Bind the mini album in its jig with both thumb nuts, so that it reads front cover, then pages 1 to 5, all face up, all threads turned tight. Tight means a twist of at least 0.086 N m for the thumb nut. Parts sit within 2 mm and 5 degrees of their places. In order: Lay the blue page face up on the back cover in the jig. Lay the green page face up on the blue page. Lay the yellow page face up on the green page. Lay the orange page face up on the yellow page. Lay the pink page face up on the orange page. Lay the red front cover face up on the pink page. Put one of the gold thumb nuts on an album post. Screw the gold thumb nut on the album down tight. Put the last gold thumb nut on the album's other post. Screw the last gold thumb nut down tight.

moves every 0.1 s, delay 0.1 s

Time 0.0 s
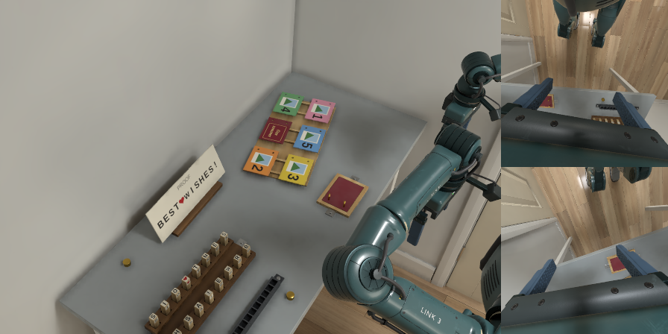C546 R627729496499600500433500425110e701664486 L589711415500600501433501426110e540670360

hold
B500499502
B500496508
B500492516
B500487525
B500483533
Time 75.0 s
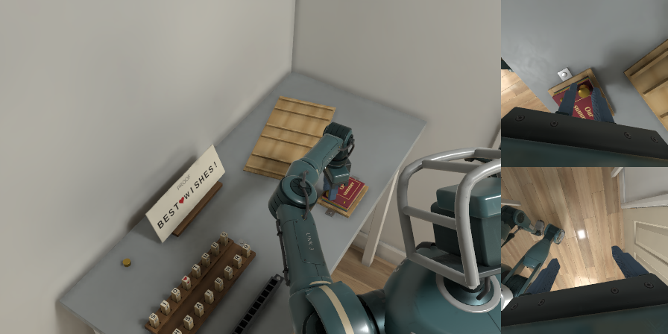C546 R644756459499600501556500583095e699670418 L554780496501600500474500596028e522711430

hold
hold
L499500500500504500500
L499500500500524500500
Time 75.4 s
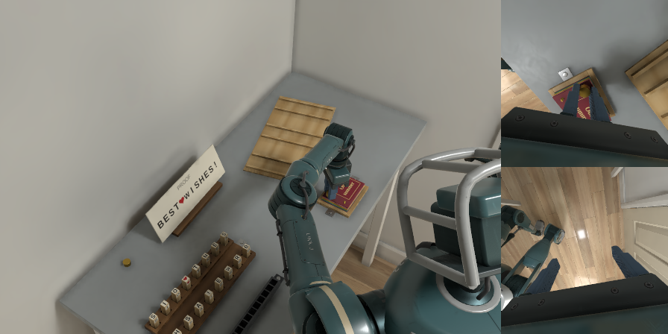C546 R644756459499600501556500583095e699670418 L555780496501600500474500596019e522711430

L500501500500545500500
L500501500500556500500
L500501500500558500500
L500501500500559500500
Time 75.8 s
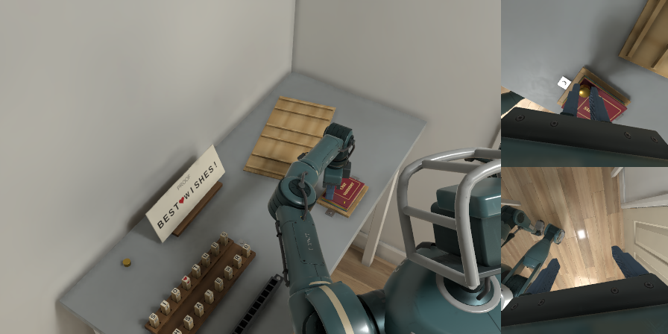C546 R644756459499600501556500583095e699670418 L555780496501600500528500596019e521711430

L500501500500559499500
L500501500500559499500
L500501501500559500500
L501501501500559500500
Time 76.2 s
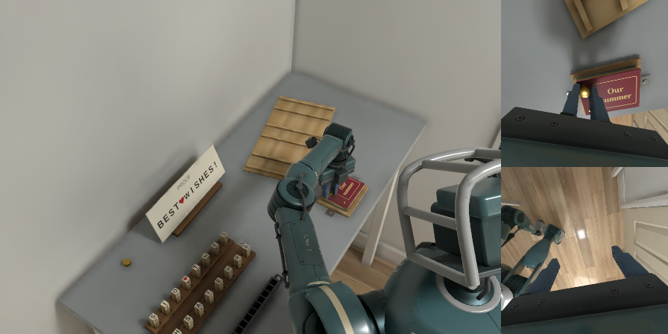C546 R644756459499600501556500583095e699670418 L554780496501600500592499540019e521713430

L501501500500558499500
L501501500500558499500
L501501500500559499500
L501501500500559499500
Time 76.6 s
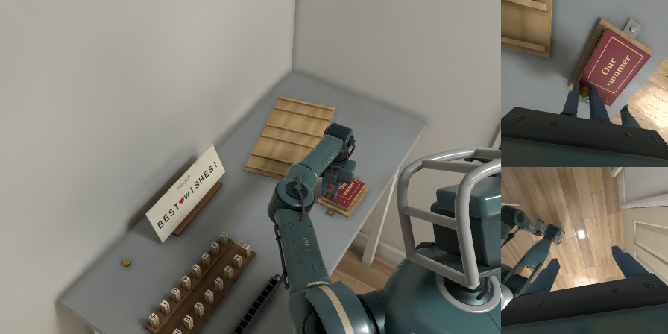C546 R644756459499600501556500583095e699670418 L554780496500600500590500456019e521713430

L501501500500559499500
L501501500500559499500
L501501500499559499500
L501501500499559500500
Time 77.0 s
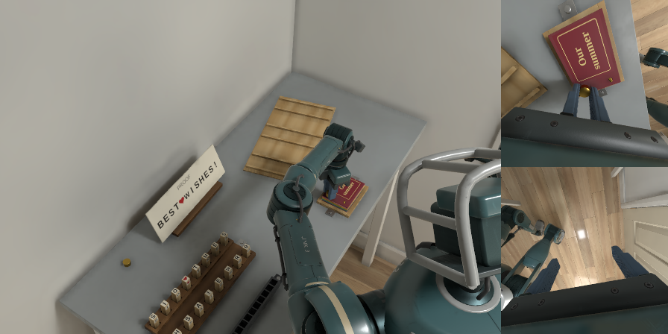C546 R644756459499600501556500583095e699670418 L554780496501600501524500403019e520714430

L501501499500559500500
L501501499500559499500
L501501500500559499500
L500501500500558500500
